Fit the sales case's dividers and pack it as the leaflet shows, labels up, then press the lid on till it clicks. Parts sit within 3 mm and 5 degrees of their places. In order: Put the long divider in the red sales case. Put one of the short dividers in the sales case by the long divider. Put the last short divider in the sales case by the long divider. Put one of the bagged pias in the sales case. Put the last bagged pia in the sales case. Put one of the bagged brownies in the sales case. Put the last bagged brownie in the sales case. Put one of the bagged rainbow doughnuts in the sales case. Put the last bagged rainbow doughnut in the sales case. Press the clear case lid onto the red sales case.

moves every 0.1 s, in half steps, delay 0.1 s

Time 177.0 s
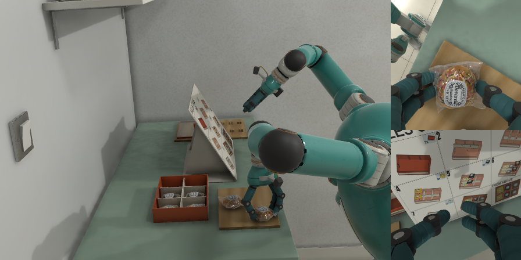C518 R539618654434571524535500594015t500484645i512516647m488515647e612587705 L537668551500600499410500457048t500533645i512468646m488468647e538595478

L500456500e514478496
L495444506
L486440519500504500500
L464458545500508500500
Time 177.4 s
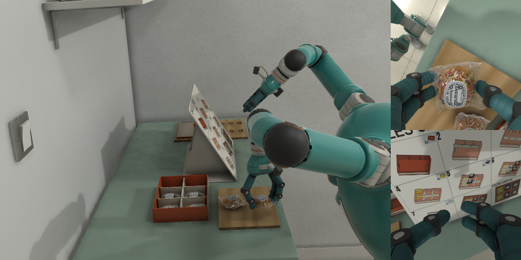C518 R539618654434571524535500594015t500484645i512516647m488515647e612587705 L537658551500600500410500457048t500533645i512468646m488468647e540591477

L441484568500510500500
L431500580500512500500
L428504583502514501500
L430504585502514501500e462498586
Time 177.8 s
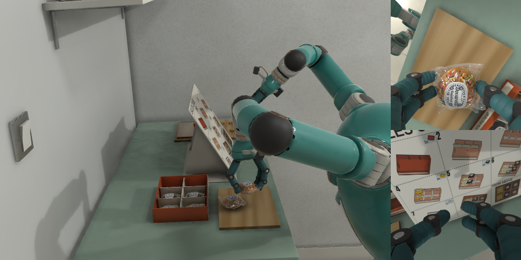C518 R539618654434571524535500594015t500484645i512516647m488515647e612587705 L526653564501600499407501464048t500533645i512468646m488468647e533589490

L430504585502514501500e468500589
L430504585502514501500e471506589
L428506583500514503500
L428504583500514503500
